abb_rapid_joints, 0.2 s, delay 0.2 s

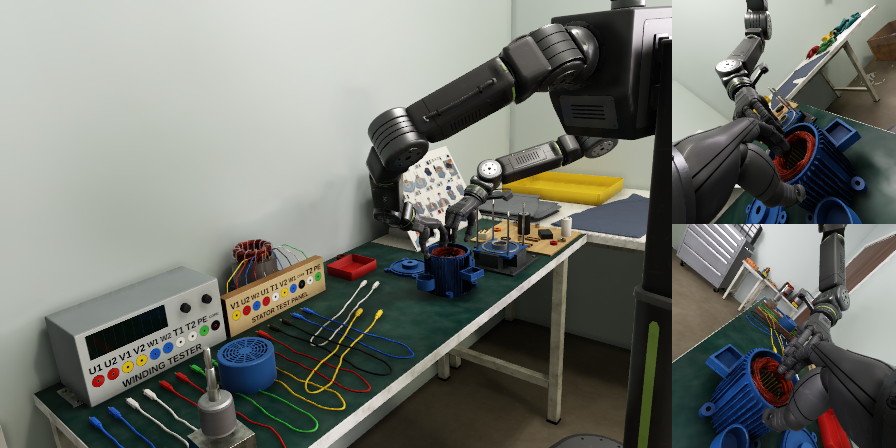R joints 41 15 -76 74 90 -40 -62, 416 103 131, -2 26 -97, -7 96 26, 46, tips 12 10 104, 20 69 105, 5 69 105, -8 34 56, -18 33 50. L joints 51 56 -96 85 144 -37 -107, 409 197 128, 2 -26 -96, -7 96 -26, 46, tips 12 -10 104, 20 -68 105, 5 -69 105, -8 -34 56, -18 -33 50. Torso joints 870. Base. Camera -596 1105 627, 82 -50 -29, -54 -84 -8
T_ROB_R: MoveAbsJ [40.8,15.2,-76.1,74.3,90.4,-39.8,-62.0], vmax, fine, tool0;
T_ROB_R: g_MoveTo 46.2;
T_ROB_R: Set_thumb [12.4,10.1,104.1];
T_ROB_R: Set_index [20.2,68.9,105.5];
T_ROB_R: Set_middle [5.3,68.8,105.2];
T_ROB_R: Set_ring [-8.4,33.8,55.6];
T_ROB_R: Set_little [-18.2,32.7,50.3];
T_ROB_L: MoveAbsJ [51.1,56.5,-96.1,85.3,144.1,-36.8,-107.3], vmax, fine, tool0;
T_ROB_L: g_MoveTo 45.8;
T_ROB_L: Set_thumb [12.2,-9.9,104.1];
T_ROB_L: Set_index [19.6,-68.1,105.0];
T_ROB_L: Set_middle [5.4,-68.6,105.1];
T_ROB_L: Set_ring [-8.3,-33.7,56.0];
T_ROB_L: Set_little [-18.0,-32.8,50.4];
Set_torso [870.1];
Set_base [0.0,0.0,0.0];

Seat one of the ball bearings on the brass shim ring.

T_ROB_R: MoveAbsJ [40.2,14.7,-75.8,72.7,90.9,-39.5,-63.8], vmax, fine, tool0;
T_ROB_R: g_MoveTo 46.1;
T_ROB_R: Set_thumb [12.7,9.7,104.3];
T_ROB_R: Set_index [20.0,69.6,105.2];
T_ROB_R: Set_middle [5.3,69.0,105.2];
T_ROB_R: Set_ring [-8.9,33.9,55.3];
T_ROB_R: Set_little [-18.0,33.0,50.1];
T_ROB_L: MoveAbsJ [50.9,55.5,-96.2,83.9,143.9,-37.2,-107.7], vmax, fine, tool0;
T_ROB_L: g_MoveTo 46.4;
T_ROB_L: Set_thumb [12.4,-9.6,104.1];
T_ROB_L: Set_index [19.6,-68.3,105.0];
T_ROB_L: Set_middle [5.3,-69.1,105.3];
T_ROB_L: Set_ring [-8.3,-33.9,55.2];
T_ROB_L: Set_little [-17.6,-32.9,49.9];
